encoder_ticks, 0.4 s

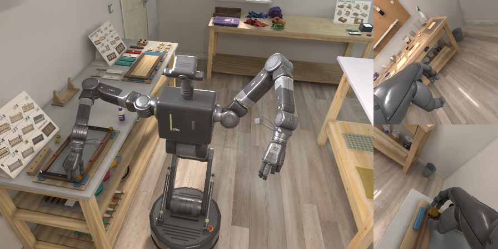R joints 70 106 -81 121 69 -43 32, 349 -479 58, 0 -1 -100, 99 -10 0, 32, tips 14 23 124, 24 69 125, 7 70 125, -10 40 65, -22 39 59. L joints 21 147 -27 120 -20 37 146, 331 393 272, 0 0 -100, -95 30 0, 46, tips 15 -16 124, 24 -77 125, 6 -77 125, -10 -40 66, -22 -39 60. Torso joints 296. Base. Camera 1157 217 1119, -77 -15 -62, -19 98 1
2847,3251,1124,3426,2833,1556,2413,32,14,23,124,24,69,125,7,70,125,-10,40,65,-22,39,59,2290,3715,1743,3411,1825,2467,3712,46,15,-16,124,24,-77,125,6,-77,125,-10,-40,66,-22,-39,60,296,0,0,2048

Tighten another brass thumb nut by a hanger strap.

2851,3231,1125,3287,3286,1567,1716,31,15,23,124,24,69,125,6,70,125,-10,41,66,-21,39,59,2291,3715,1742,3411,1825,2467,3712,46,15,-16,124,24,-76,125,6,-77,125,-10,-40,66,-21,-39,59,296,0,0,2048
